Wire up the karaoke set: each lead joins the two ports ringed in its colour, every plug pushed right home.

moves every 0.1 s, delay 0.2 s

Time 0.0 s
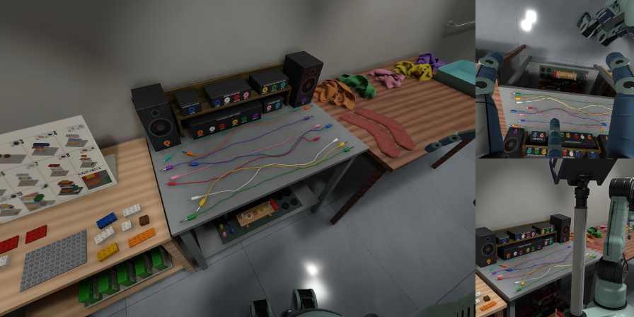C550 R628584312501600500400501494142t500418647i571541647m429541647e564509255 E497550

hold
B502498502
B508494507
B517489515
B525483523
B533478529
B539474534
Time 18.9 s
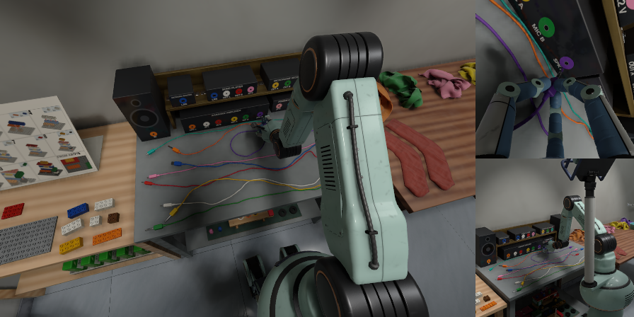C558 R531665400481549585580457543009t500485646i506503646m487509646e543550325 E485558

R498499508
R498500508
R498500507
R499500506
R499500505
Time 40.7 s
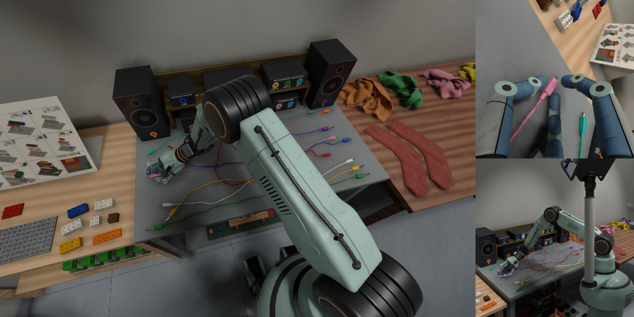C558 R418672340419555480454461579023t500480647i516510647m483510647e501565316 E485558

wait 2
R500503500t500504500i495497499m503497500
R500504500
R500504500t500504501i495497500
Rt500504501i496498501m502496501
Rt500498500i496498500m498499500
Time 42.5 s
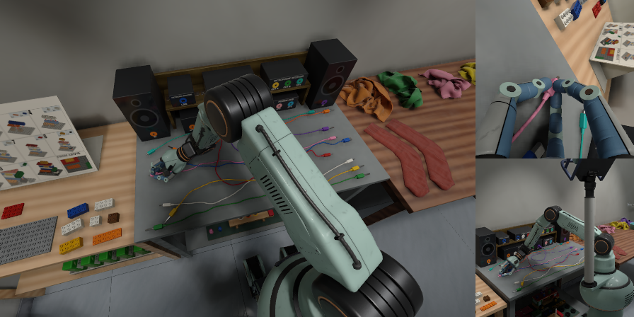C558 R421670341419555481454461580006t500487645i505502645m489509645e502564317 E485558

R541482519500515500500
R543484519500515501500
R544484520500515501500
R544486520500515501500t500505497i497498498m505495497
R545487519501515501500
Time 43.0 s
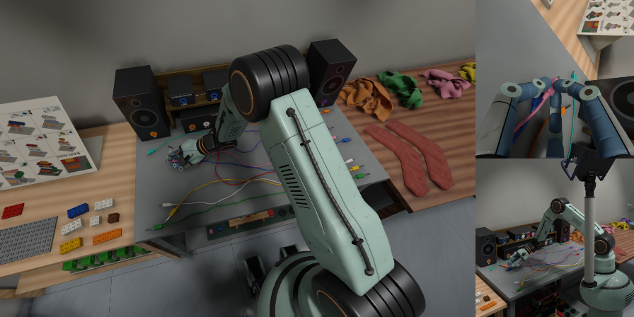C558 R441660351415553500475460588006t500486646i505503646m488509646e515550317 E485558

R545487519501515501500
R544488519500515501500
R545490519500515500500i498498499
R546490518501515500500
R546491518501516501500m506495497
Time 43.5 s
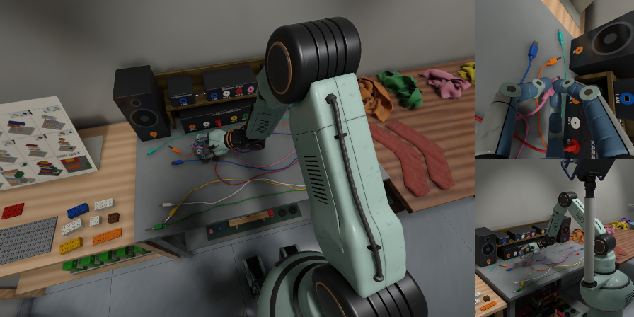C558 R465653362418551524502459591006t500487646i505503646m488508646e528541316 E485558

R546492519501516501500
R546493519501515500500
R546494518501515500500
R546495518501516500500
R546496519501516500500
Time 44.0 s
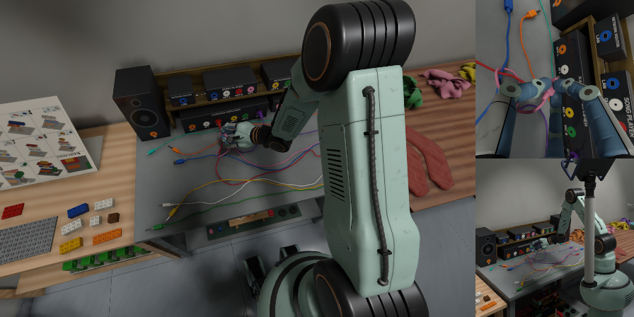C558 R491648373428550548528458586006t500486646i505503646m488508646e540535315 E485558

R546497520501515501500
R545500520501515501500
R545502521501516500500
R545504521501516500500t499506497m506494496
R544507522501516500500t499507497i496498498m507494496
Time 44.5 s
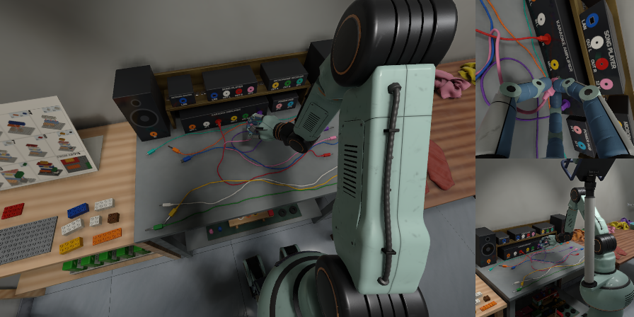C558 R517646384444548567552457574006t500486646i505503646m489508646e550534315 E485558

R542510525501516499500t499508496i495498497m508493495
R538514527501515499500
R535518528501515500500
R530521531501514500500i497497498
R525522532501511500500
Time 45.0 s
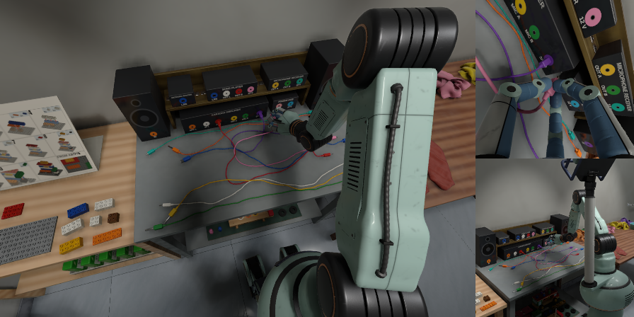C558 R542651398466547582571456555006t500487645i505503646m489508646e556540319 E485558

R516521530500506500500
R509518527
R504513521
R501508514
R499504507t499506497i497499499m506493496
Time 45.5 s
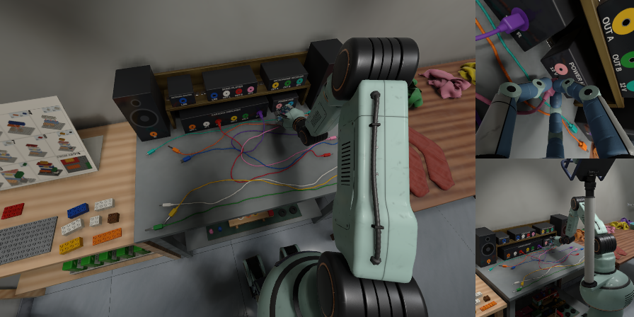C558 R554662414479546586579456543006t500487645i505502646m489508646e559553328 E485558

Rt499505498i498499499m505494497
hold
hold
hold
R500501502499500499500
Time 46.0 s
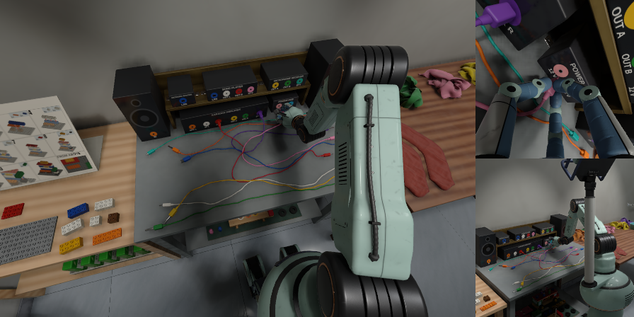C558 R554664418479546586579456543006t500486646i505503646m489508646e559556329 E485558

R499501504
R498500506498501499500
R498500507497501499500
R499500507
R499500507499500500500
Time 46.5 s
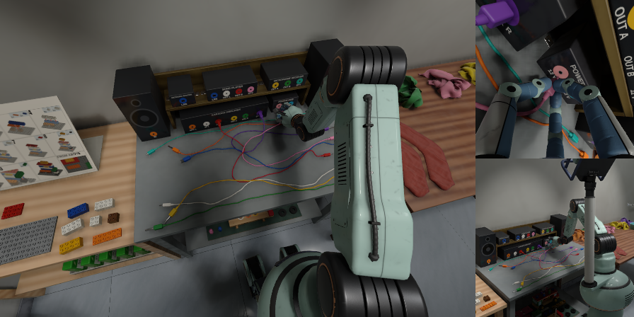C558 R554664420480548586579456543006t500486646i505503646m488508646e558556329 E485558

R498500506
R498500505
R499500503
Rt499506497m506494496
Rt499507497m507493496
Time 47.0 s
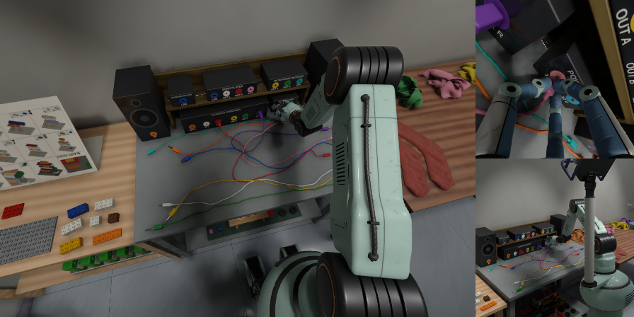C558 R553664423480550585579457544006t500486646i505502646m488508646e558557330 E485558

Rt499508496i496498498m508493495
Rt499508496
R499500504t499508496i497498498
R498500505
hold
R499500503
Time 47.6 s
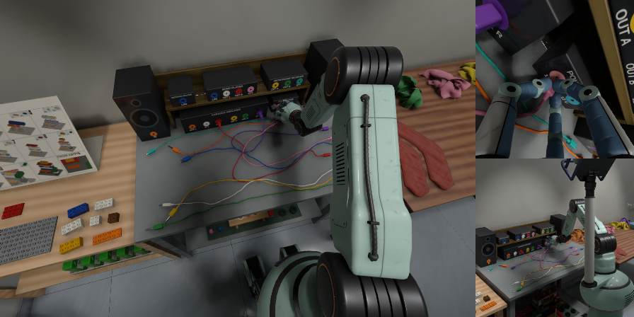C558 R553664424480550585579457544005t500487645i504502645m489508645e558557330 E485558

hold
hold
R499501504
R499501506
hold
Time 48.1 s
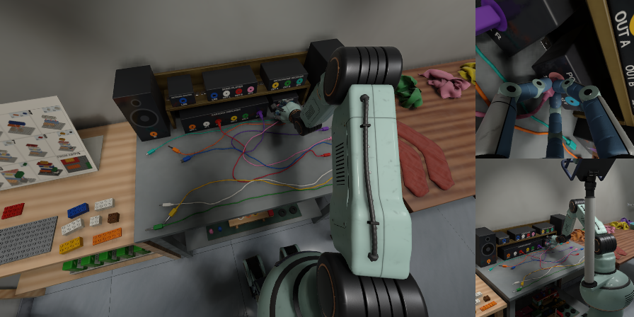C558 R553664424480550584579457544005t500487645i504502645m489508645e557557330 E485558

hold
R498501506
R498501507
R498501507
hold
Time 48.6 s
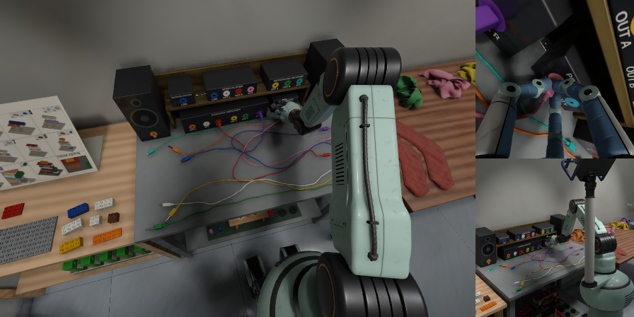C558 R552664425480550584579457544005t500487645i504502645m488508645e557557330 E485558

hold
R499501506
R498501507
hold
R498500506
hold
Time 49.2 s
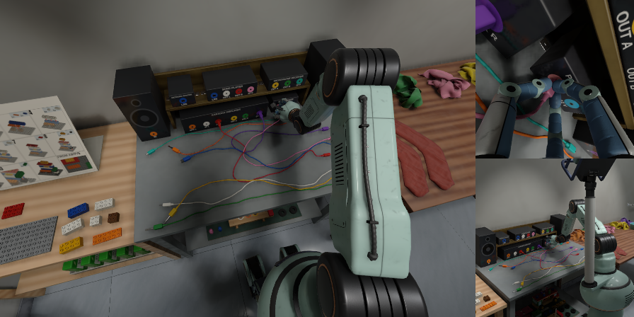C558 R552664426480550584579457544005t500487645i504502645m488508645e557558331 E485558

hold
R499500502t500504499i499499500m505497498
R500500499t500499500i500500501m501500500
R500500499t500498500i502501500m498501500
R500500499t500496500i503502500m496501500
R500500498i504502499m497501499
R501500498
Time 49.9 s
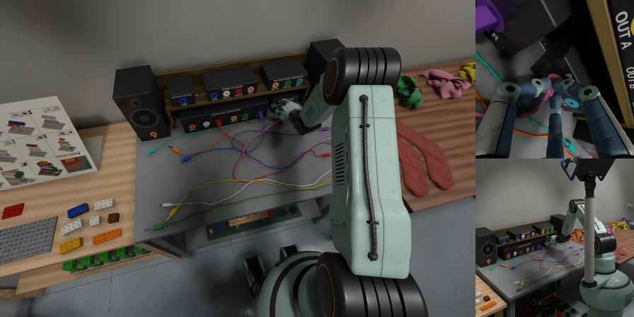C558 R553664425480550585579457544008t500485646i505502646m487509646e557557330 E485558

R501500499t500500499i505503500m499500500
Rt500499500i508505501m500500501
Rt500499501
Rt500498501i506503501m499500501
R500499499t500499501i503502501
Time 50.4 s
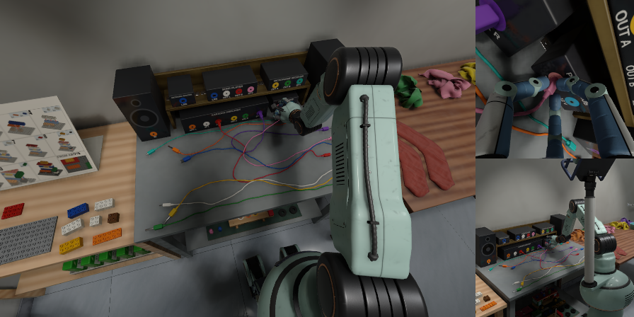C558 R553664424480550585579457544016t500483645i511506645m484510645e557557330 E485558

R501494493
R503488487500501500500
R505483481499506500500
R507481476498511500500
R509481474497514500500
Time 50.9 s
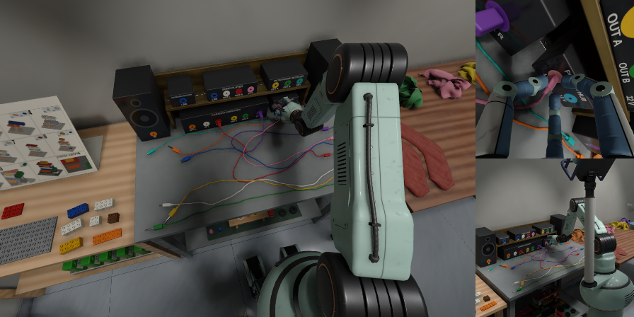C558 R553661421481549585579456543022t500481647i516509646m483510646e558554328 E485558

R511482472496517500500
R513484471496519500500
R515487471496519500500
R518491471496519500500
R519494471497519500500
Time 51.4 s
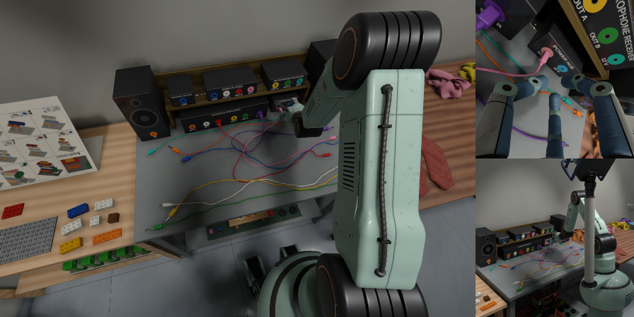C558 R559652407504554584588459523022t500481647i516509646m483510646e552539319 E485558

R521497472497520501500
R522499473497520501500
R522502473497520501500
R522504474497519501500
R524506475497519502500
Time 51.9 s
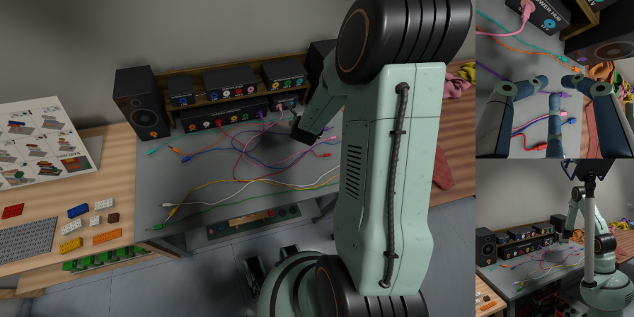C558 R571649391531559574592461492022t500481647i516509646m483510646e549531312 E485558

R525507475497519502500
R524508476497519502500
R524509477497519502500
R524509477497520502500
R524509477498519502500
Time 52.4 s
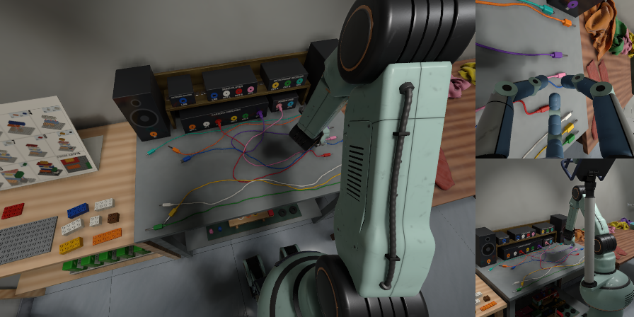C558 R584652376552564557586464463022t500481647i516509646m483510646e549531311 E485558

R524509477498519503500
R525509477498519503500
R522509480499517502500
R519508482499515502500
R517507484499513502500
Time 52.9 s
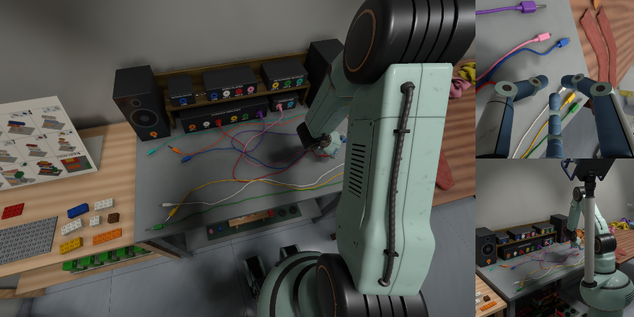C558 R598657363564569533569466436022t500481647i516509646m483510646e553533313 E485558

R516506486499511502500
R509503492500507501500
hold
hold
hold
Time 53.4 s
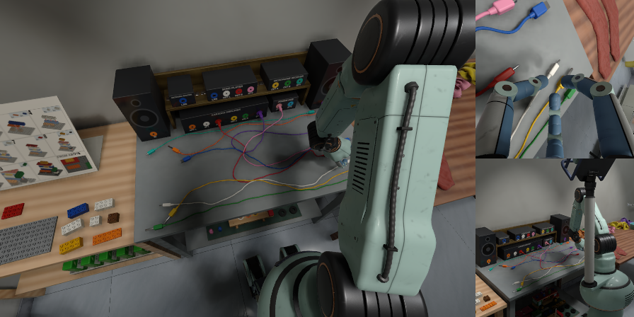C558 R607661355567572517555468423022t500481647i516509646m483510646e557535315 E485558

R506502502500499498500
R513504503501499496500
R518508504501499495500
R520511505501498494500
R516515504501499495500
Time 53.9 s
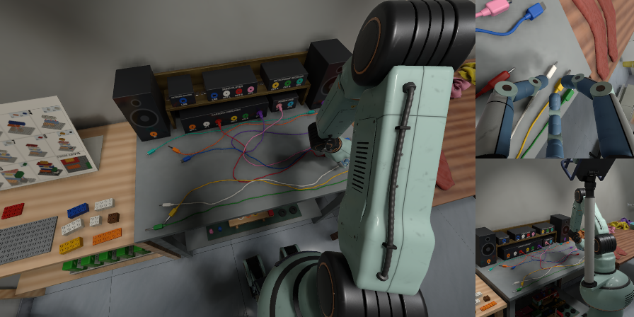C558 R610662355569570518554467423022t500481647i516509646m483510646e558536317 E485558

R510516502501499497500
R505515501
R502514500
R501510500
R500507500
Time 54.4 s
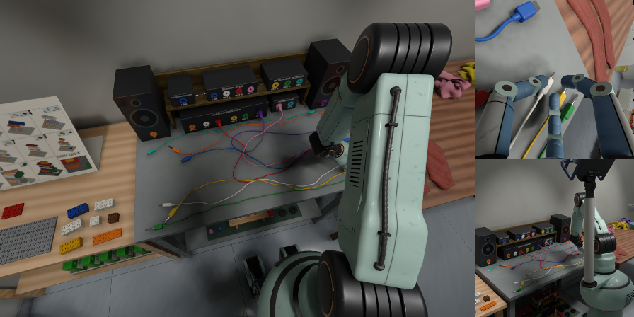C558 R617669357574565520553464423022t500481647i516509646m483510646e562545323 E485558

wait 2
R500502499t500498501
Rm499500501
Rt500503501i496498501m503497501
R500503499i496498500
R500504499t500504500i496497500m504497500
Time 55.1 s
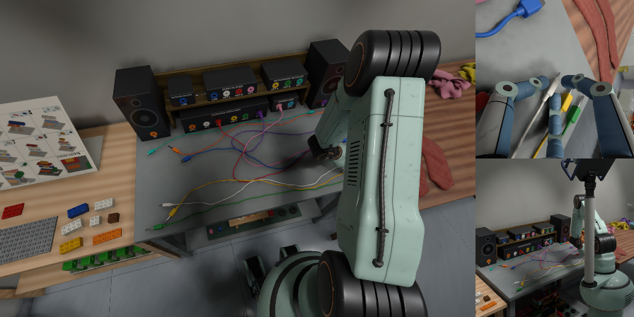C558 R617672358574564521553464423021t500482646i516509646m484510646e562548325 E485558

Rt500504501i495497500m504496500
Rt500499501m500499500
Rt500498500i495497499
Ri495497500m499498499
Ri495497499
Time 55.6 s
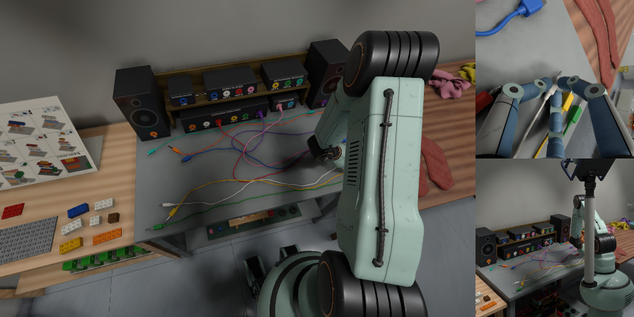C558 R617672357574564521553464423010t500488647i511506647m488509648e562548325 E485558

Ri496498500
Rt500501500i497498498m504496498
Rt500505498i494497495m508493496
R500501500t500507497i492495493m510492494
R496496500i492495494m509493495
R489489501500499500500i493496496
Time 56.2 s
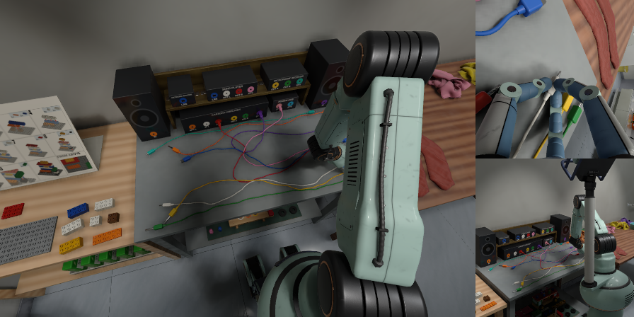C558 R617673357574564521553464423007t500487646i506503647m488509646e562548325 E485558

R477484502500495499500t500504498i499499500m505495497
R466483503500491499500
R459483504500488499500m505494497
R454485504501486498500
R451486503501484498500
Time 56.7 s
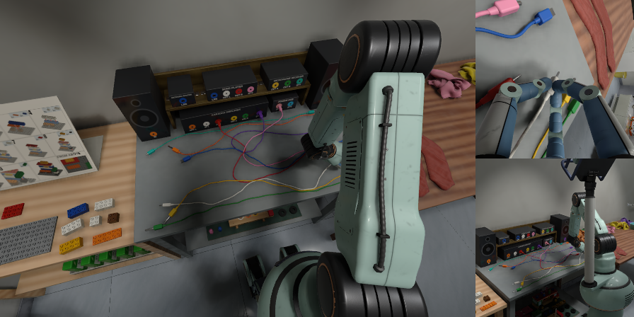C558 R608667358573564526558464427005t500487646i504502645m489508646e556543322 E485558

R450488503500484498500
R451489504501485499500t500506497i498499499m507494496
R451490503501485499500t500507497i497498499m508493495
R450491503501484499500
R450492503501484499500t500506497i499499499m507493496
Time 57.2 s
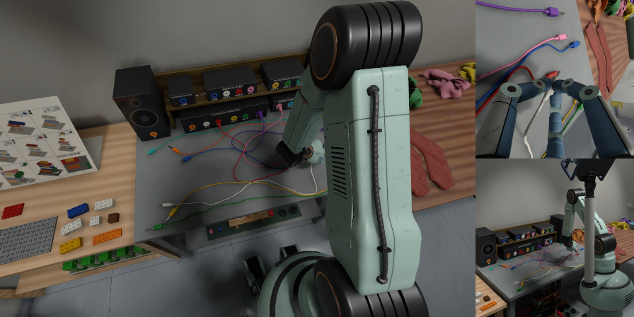C558 R581659361564561547575462446005t500487646i504502645m489508646e541536315 E485558

R450492503501485499500t500507497i498498499m508492495
R450493502501485499500t500506497i499499499m507493496
R451494503501484499500i500499500m506493496
R449495504501484499500m505494497
R450496503502485499500m506493496
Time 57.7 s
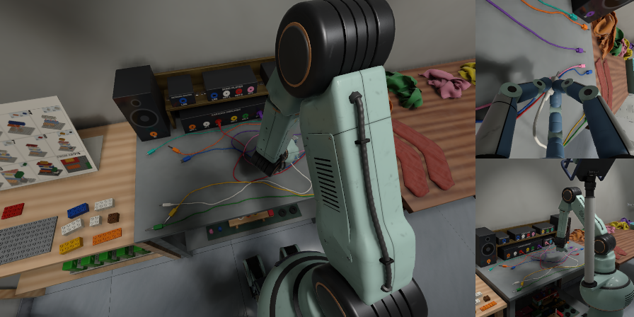C558 R552654362549558565587461469005t500487646i504502645m489508646e528533309 E485558

R450497504502484499500m505493497
R449498505501484499500m505493496
R450500505501484500500
R450501506502484500500m506493496
R451503507502484500500m507493496
